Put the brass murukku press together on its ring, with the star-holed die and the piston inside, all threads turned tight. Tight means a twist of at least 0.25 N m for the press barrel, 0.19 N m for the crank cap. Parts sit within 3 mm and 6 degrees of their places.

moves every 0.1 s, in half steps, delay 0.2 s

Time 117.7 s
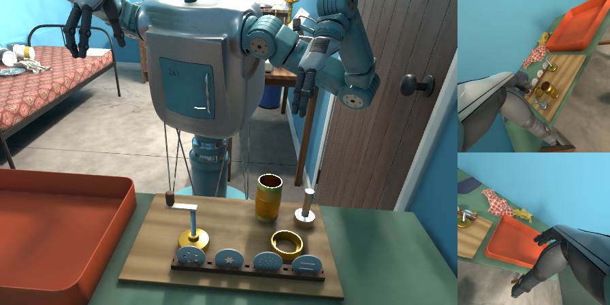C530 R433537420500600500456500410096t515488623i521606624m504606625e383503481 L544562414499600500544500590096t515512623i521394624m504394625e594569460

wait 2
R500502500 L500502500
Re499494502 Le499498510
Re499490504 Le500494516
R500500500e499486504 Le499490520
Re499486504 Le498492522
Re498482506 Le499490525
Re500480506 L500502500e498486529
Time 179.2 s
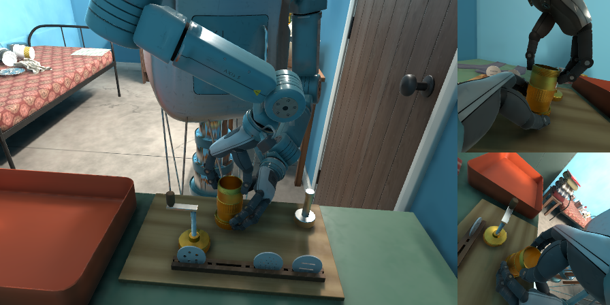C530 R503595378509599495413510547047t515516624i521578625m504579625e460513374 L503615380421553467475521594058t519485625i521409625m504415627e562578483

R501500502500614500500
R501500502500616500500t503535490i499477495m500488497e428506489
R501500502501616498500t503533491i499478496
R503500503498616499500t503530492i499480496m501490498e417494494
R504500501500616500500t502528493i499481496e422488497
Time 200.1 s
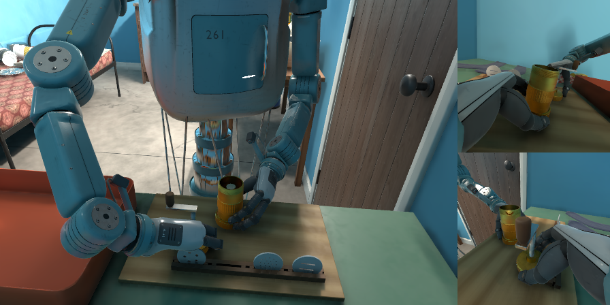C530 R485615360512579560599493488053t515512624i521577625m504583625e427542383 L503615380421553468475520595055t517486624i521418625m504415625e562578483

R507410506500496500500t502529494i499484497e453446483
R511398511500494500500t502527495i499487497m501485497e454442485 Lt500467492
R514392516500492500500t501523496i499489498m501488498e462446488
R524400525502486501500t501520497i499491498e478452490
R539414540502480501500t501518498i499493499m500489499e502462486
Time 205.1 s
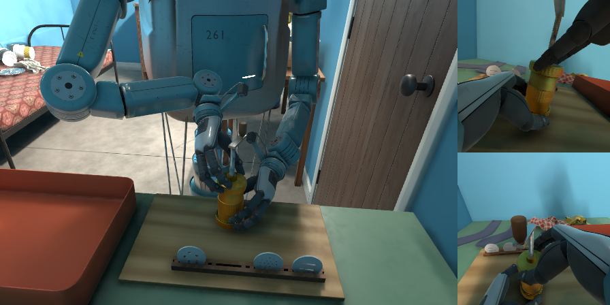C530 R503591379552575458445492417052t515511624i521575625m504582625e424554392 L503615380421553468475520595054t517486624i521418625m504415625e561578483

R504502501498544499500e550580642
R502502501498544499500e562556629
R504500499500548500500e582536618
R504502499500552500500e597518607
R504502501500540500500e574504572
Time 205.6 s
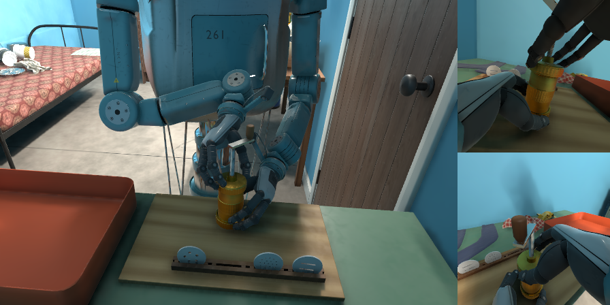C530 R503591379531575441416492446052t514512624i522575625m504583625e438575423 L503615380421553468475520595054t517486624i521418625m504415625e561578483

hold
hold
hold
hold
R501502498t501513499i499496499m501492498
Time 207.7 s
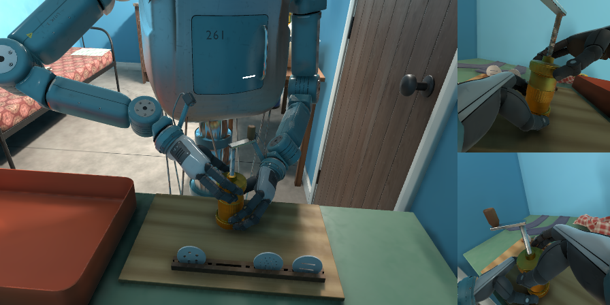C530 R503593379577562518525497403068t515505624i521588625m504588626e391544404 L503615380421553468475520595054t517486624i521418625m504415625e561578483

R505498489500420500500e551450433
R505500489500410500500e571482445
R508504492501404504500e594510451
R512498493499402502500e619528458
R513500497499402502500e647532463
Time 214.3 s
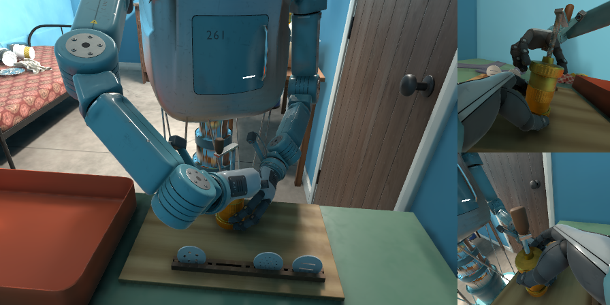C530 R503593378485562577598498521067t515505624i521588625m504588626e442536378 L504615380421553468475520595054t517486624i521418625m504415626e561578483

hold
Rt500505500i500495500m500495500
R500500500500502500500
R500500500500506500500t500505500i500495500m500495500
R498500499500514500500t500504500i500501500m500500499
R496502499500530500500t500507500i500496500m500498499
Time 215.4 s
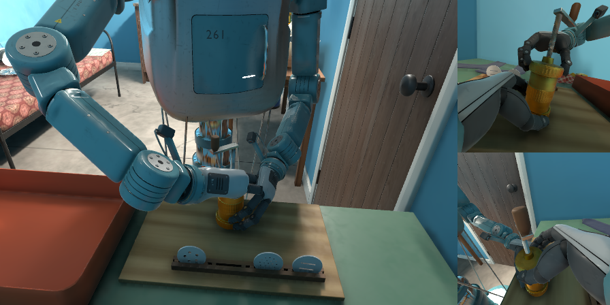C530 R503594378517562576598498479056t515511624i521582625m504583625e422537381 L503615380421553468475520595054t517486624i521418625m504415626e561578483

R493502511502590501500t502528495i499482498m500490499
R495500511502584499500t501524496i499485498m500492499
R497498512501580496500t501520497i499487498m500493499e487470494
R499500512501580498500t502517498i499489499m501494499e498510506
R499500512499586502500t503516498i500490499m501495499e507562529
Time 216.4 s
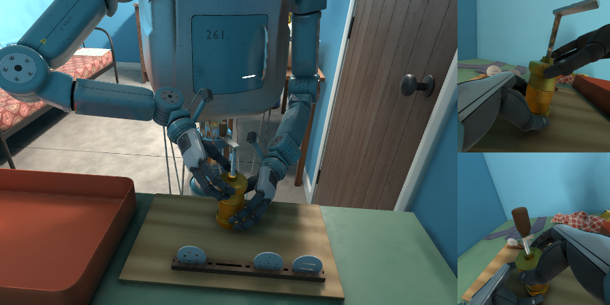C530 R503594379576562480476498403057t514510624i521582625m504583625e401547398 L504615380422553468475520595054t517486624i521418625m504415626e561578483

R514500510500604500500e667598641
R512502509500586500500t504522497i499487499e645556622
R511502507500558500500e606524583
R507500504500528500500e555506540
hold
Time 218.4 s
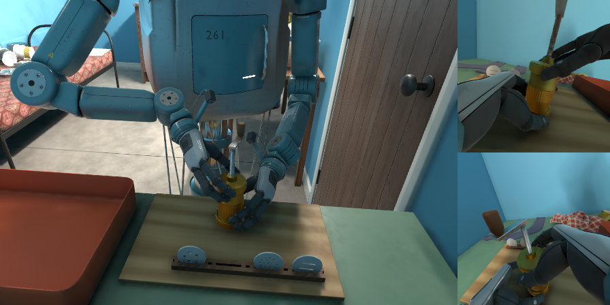C530 R503594379578562491492497400068t515505624i521588625m503588625e399558414 L503615380421553468475520595054t517486624i521418625m504415626e561578483

R501498490501440498500e504418424
R502500486500438500500e521422423
R504500485500428500500e541434424
R508498486498416499500e557460435
R507502489499408502500e577492446
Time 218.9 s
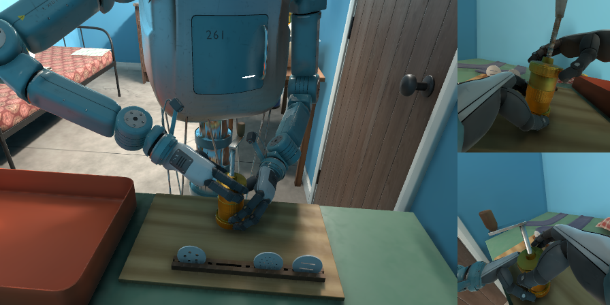C530 R503594379569561539551497414068t515505624i521588625m504588625e393535395 L503615380421553468475520595054t517486624i521418625m504415626e561578483

R508502494501404502500e602512451
R512500495499402502500e627530460
R515500498500402500500e652534469
R512502501501414502500
R510498503500430500500
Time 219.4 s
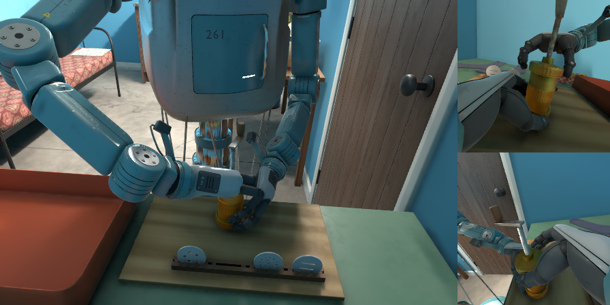C530 R504594378518562576598497479068t515505624i521588625m504588625e415534381 L503615380421553468475520595054t517486624i521418625m504415626e561578483

R505498504500458500500
R503498503500482500500
hold
hold
R500502500
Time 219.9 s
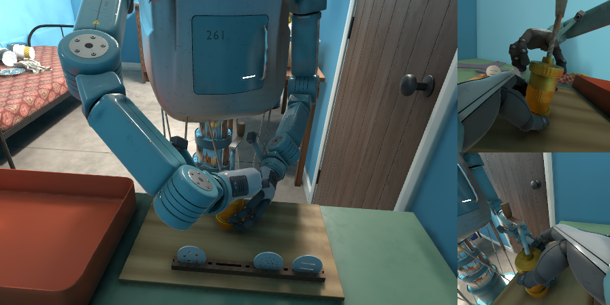C530 R504593378485561577598497521068t515505624i521588625m504588625e443537378 L503615380421553468475520595054t517486624i521418625m504415626e561578483

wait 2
Rt501505500i500496500m500496500
R500500500500502500500t501506500i500495500m500495500
R500500500500506500500m500495500
R498500499500514500500t500500501i500495500m500495500
R496500499500528500500t500507500m500498500
R492500500500548500500t501522498i500488499m500495499
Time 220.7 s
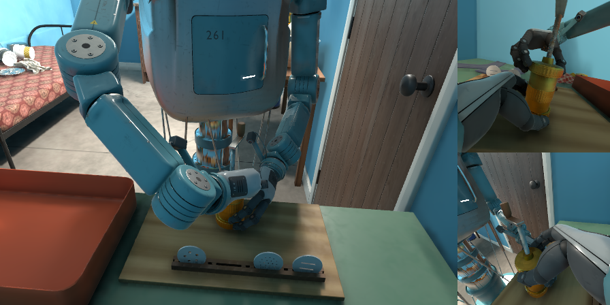C530 R504594378487562578598497518060t515508624i521583625m504583625e442537378 L503615380421553468475520595054t517486624i521418625m504415626e561578483

R489502501500572500500t503536493i499481497m500491498e359496522
R487502503500590500500t503538492i499478496m500489498e342504546
R486502505500596500500i499477496m500488498e353504561
R488500505500592500500t503533493i499480496m500489498e383492557
R492502506500588500500t502528495i499483497m500491498e420470534
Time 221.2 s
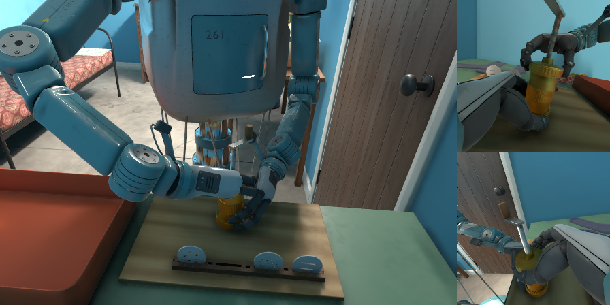C530 R503594378531562572593498462056t515511624i521581625m504582625e414537383 L503615380421553468475520595054t517486624i521418625m504415626e561578483

R496500507501582498500t502524496i499486498m500492499e458452503
R498498508501578496500t502520497i499488499m500494499e490454483
R496500507501576498500t503517498i500491499m500495499e505486489
R497498510498580499500t503516498e511538511
R501500513499588502500e523590535
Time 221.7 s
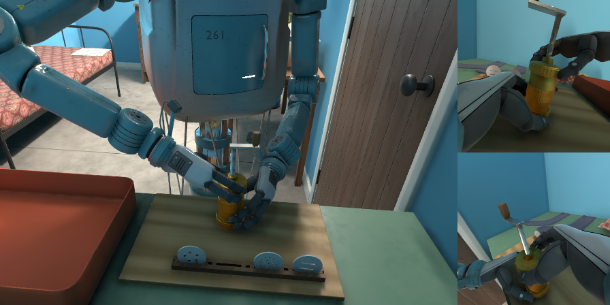C530 R503594378573561532542498409057t514510624i521581625m504582625e396529390 L504615380421553468475520595054t517486624i521418625m504415626e561578483

R503500513499596502500t503519498i499490499e546630558
R505498514499602502500t503521498i499489499m501494499e578658588
R507500512500608500500t504522498i499487499m501493499e614660606
R509500511500612500500e648646627
R510500509500608500500m500493499e664614644
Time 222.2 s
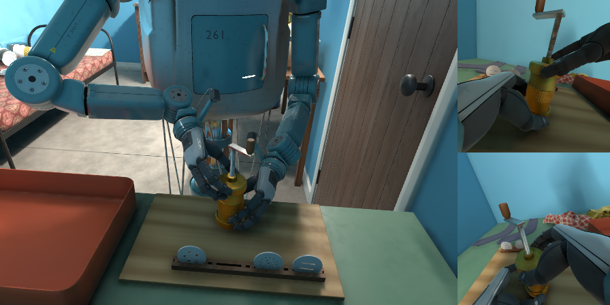C530 R502594379572562469462498407057t514510624i521582625m504582625e405552400 L503615380421553468475520595054t517486624i521418625m504415626e561578483

R510500509500592500500t504523497e649572630
R509500506499568502500e617534594
R503500503499536502500e565512549
R500500500500512500500
hold
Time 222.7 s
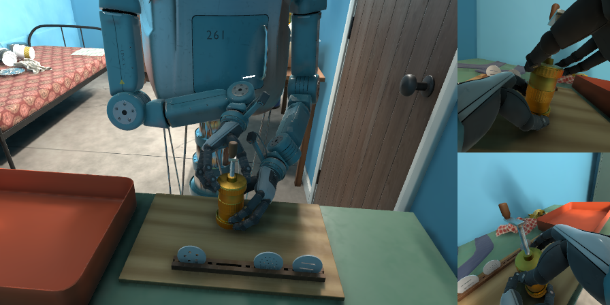C530 R503594380530562427408497460057t514510624i521581626m504582625e440577430 L503615380421553468475520595054t517486624i521418625m504415626e561578483

Rt504522497i500489498m500494499
Rt503521498i500489499m500495499
R501500498500498500500t501510500i500495500m500497500
R501500498500496500500t499500500i499500500m501500500e494500509
R499500498500482500500t500499500i500501500m500501500e471502515
R497500497500464500500t500499500i500502500m500502500
R493500494500438500500t500499500i500502500m500503500e392486464
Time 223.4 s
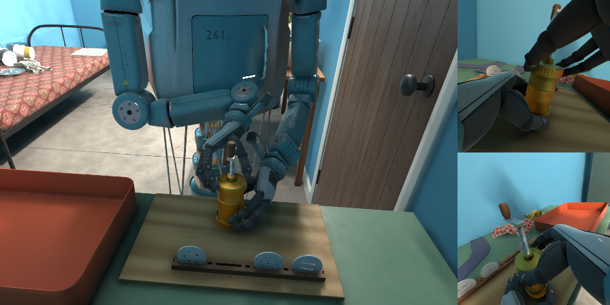C530 R502594380529562427408497462058t514508624i521581626m504582625e442577433 L503615380421553468475520595054t517486624i521418625m504415626e561578483

R492502492500414500500t500498500i500503500m500504500e351462432
R492500490501400498500t500497500i500505500m500504500e333432415
R492500490501396498500t501498500m500503500e340402411
R496500491500394500500t501500500
R497500489502394501500
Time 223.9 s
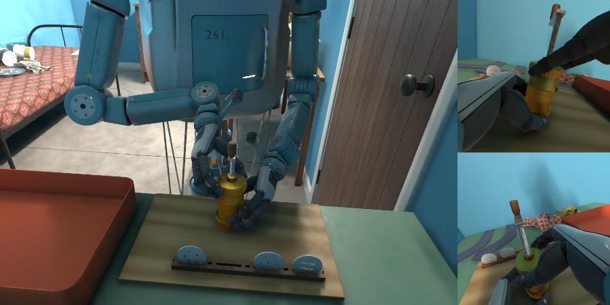C530 R502594379564562454444497417066t514505624i521585626m504586625e414570423 L503615380421553468475520595054t517486624i521418625m504415626e561578483

R496500491502406501500t500502500
R499496489502424499500e473408432
R501498490501436498500t500501500e501418428
R503498488501436498500e519422422
R503500488500426500500e539432424
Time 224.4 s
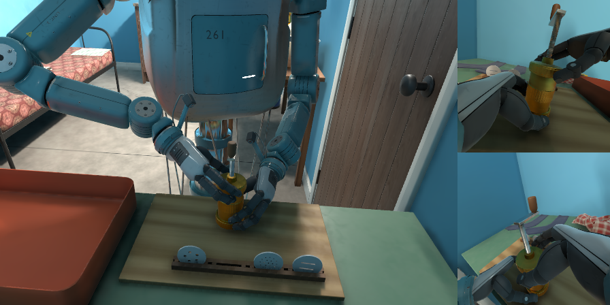C530 R503594379577562518524497403067t515505624i521588626m504588625e392543403 L503615380421553468475520595054t517486624i521418625m504415626e561578483

R506500487500416500500e558458433
R508502488499408502500e580484441
R510502492501404502500e604510447
R512498493499402502500e628526456
R513500497499400502500e653538469
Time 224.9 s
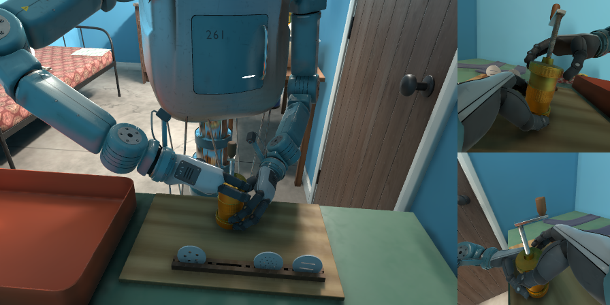C530 R503594378549561562580496440067t515506624i521588626m504588625e403531386 L503615380421553468475520595054t517486624i521418625m504415626e561578483

R512500501499410502500e662530482
R510500503502426501500e655514495
R506498502502452501500
R503498503500476500500
hold
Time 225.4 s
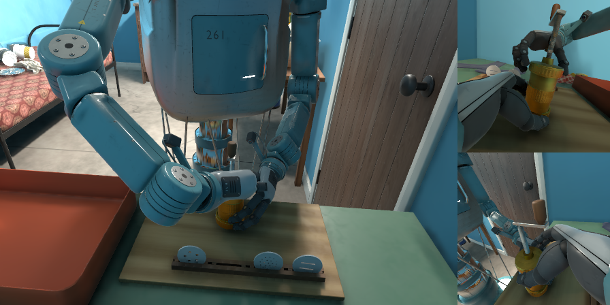C530 R503594378490562578599497515067t515506624i521588626m504588625e439537379 L503615380421553468475520595054t517486624i521418625m504415626e560578483

hold
hold
R500502500500502500500t500504500i500497500m500497500
R500502500500504500500t500505500i500496500m500495500
R500500500500506500500t500505500i500496500
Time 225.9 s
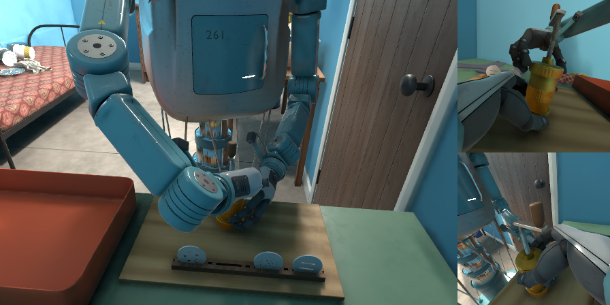C530 R503594378482562577597497526067t515506624i521588626m504588625e446537379 L503615380421553468475520595054t517486624i521418625m504415626e560578483

R498500501500512500500t500505500i500496500m500495500
R496500501500528500500t500501500i501500500m501500500
R492502500500548500500t501514499i500492499m500496499
R488502499500572500500t502528496i499483498m500491498e357498517
R487502503500590500500t503537491i499476496m500487497e336500540
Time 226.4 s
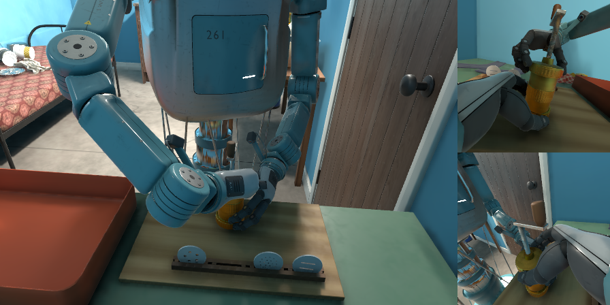C530 R503594378493562578599497511060t515509624i521584626m504584625e439537379 L503615380421553468475520595054t517486624i521418625m504415626e561578483

R486500505500596500500t502535493i499479497m500488498e344504561
R488500505500594500500t502533493i499478497m500487498e371496562
R490500506500590500500t502529495i499481498m500488499e407476543
R494500509501580498500t502526496i499484498m500490499
R495498509501570496500t502522497i499487499m500492499e483448485
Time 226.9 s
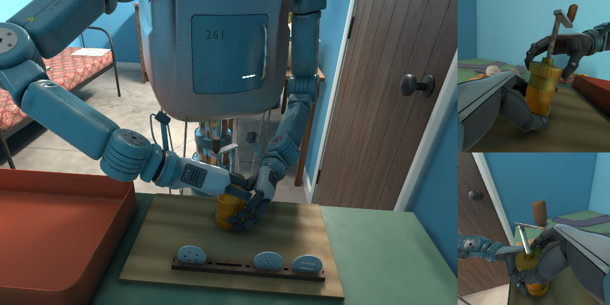C530 R503594378549562561579498439056t515512624i521582625m504583625e403537389 L503615380421553468475520595054t517486624i521418625m504415626e561578483

R496498507501566498500t501519498i499489499m500493499e503466480
R498498508500572500500t502516498i500491499m501494499e509510498 Le507500498
R499500510499586502500t502515498e513566526
R500500515499596502500t503518498i500489499m501493499e532614550
R502500515499602502500t503521498i499487499m501492499e560650575
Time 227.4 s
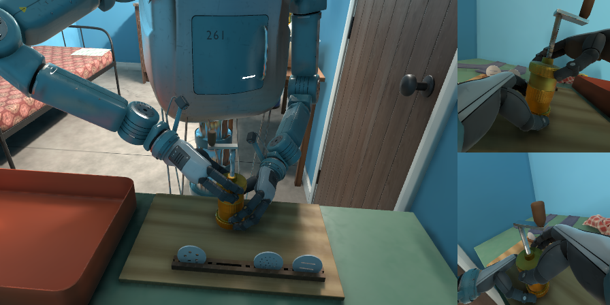C530 R503594379577561518525497403057t514511624i521583625m504583625e397530389 L503615380421553468475520595054t517486624i521418625m504415626e561578483

R506500514500606500500t503523497i499486499m500491499e596662595
R509500513498610499500e633658621
R511500511498612499500m500491498e657634645
R509500511500596500500t504523497e649590638
R508500508502572501500e620548607
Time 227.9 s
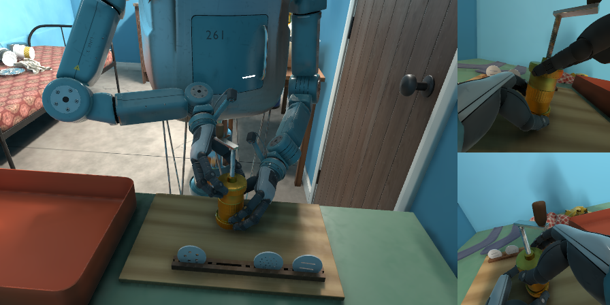C530 R503594379561561449438497422056t514511624i521583626m503583626e415564409 L503615380421553468475520595054t517486624i521418625m504415626e561578483

R505502504500540500500e571520559
hold
R500500500
hold
hold
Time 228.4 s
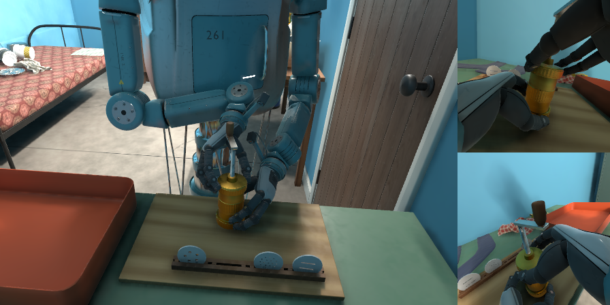C530 R503594380534561429411497455056t515511624i521583626m504583625e439577430 L504615380421553468475520595054t517486624i521418625m504415626e561578483

R500500500500498500500t501512499i500493499m500496499e498500508
R500500500500492500500t500500499i500499500m500499500e487502511
R496500499500476500500t500499500i500501500m500501500
R495500496500454500500t500498500i500501500m500501500
R492500492500424500500t500498500i500502500m500502500
R491500487500398500500t500498500i500503500m500503500e331428419
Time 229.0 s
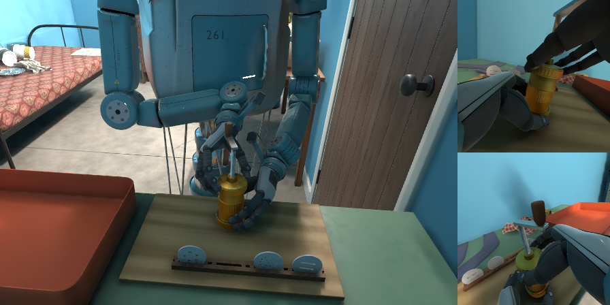C530 R503594380542561433417496445060t516509624i521584626m503584625e436577431 L504615380421553468474520595054t517486624i521418625m504415626e561578483

R491500487502388501500t500497500i500503500m500504500e328392399
R495500488502386501500m500503500e359360385
R497500489502390499500m500501500e406348383
R496500484502396499500e450354393
R498500483502400499500m501500500e489380410
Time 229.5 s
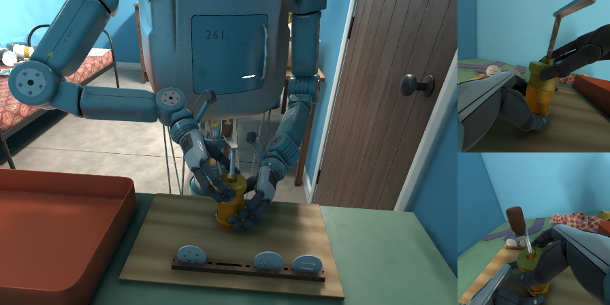C530 R503594379578562491492496400067t516506624i521587626m503588625e399557411 L503615380422553468474520595054t517486624i521418625m504415626e561578483

R501498482502400501500
R504500485501400502500e548456438
R506500485499400502500e575490446
R508504488499398504500t500501500e604508445
R513498491500400500500e633512445
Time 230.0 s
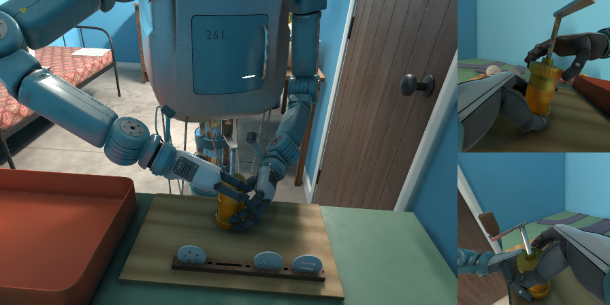C530 R503594379556561556572497431068t516505624i521588625m504588625e398532390 L503615380421553468474520595054t517486624i521418625m504415626e561578483

R516498496500400500500e656522460
R513498499500410500500e661528480
R510500503501424502500e652520496
R507500504501448502500
R505498504
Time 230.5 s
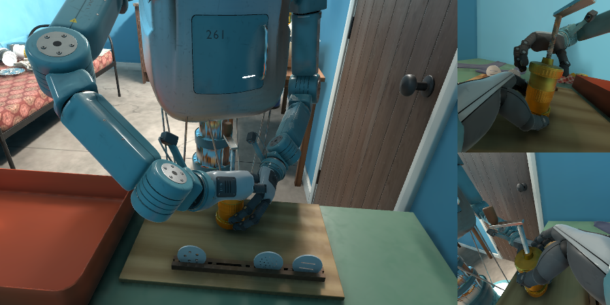C530 R503594378496562579600497508067t516506624i521588625m504588625e431536379 L503615380421553468474520595054t517486624i521418625m504415626e561578483

R502498501500492500500
hold
hold
R500502500500502500500t500503500i500498500m500497500
R499502502500504500500t500506500i500495500m500495500
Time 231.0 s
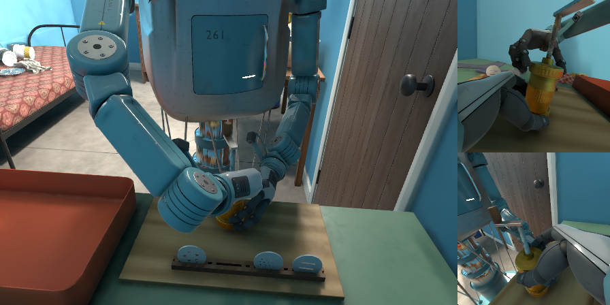C530 R504594378482561577597497525067t516506624i521588625m504588625e446537379 L503615380421553468474520595054t517486624i521418625m504415626e561578483

R498500501500508500500m500495500
R498500499500512500500t499500500i500495500m500495500
R496500499500528500500t500501500i500499500m500499500
R494502498500546500500t501515499i500491499m500496499 Lm501513497
R488502499500572500500t502530496i499483498m500492499e357498517
